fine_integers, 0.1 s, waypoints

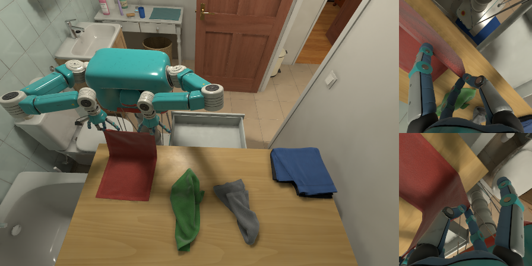R 298 -110 1034, 4 0 -100, -100 0 -4, 0, tips 0 -7 125, 75 0 122, 0 6 127, -75 0 122. L 305 154 1038, 4 0 -100, -100 -1 -4, 0, tips 0 2 123, 77 0 122, 0 -10 123, -83 0 119. Base. Camera 883 376 1881, -57 2 -82, -3 100 4
29758,-11012,103376,-21966,22045,-514,0,0,-673,12455,7480,0,12188,0,559,12747,-7540,0,12226,30522,15362,103813,-22091,21941,-503,0,0,169,12308,7661,0,12172,0,-1044,12317,-8316,0,11873,0,0,0

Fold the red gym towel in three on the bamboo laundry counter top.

29656,-11022,101390,-22090,22172,-246,0,0,1909,10564,7489,0,12181,0,-3443,9547,-7512,0,12225,30686,15398,101596,-22236,22097,-174,0,0,-2034,10605,7741,0,12128,0,2146,9877,-8514,0,11703,-10,1,0
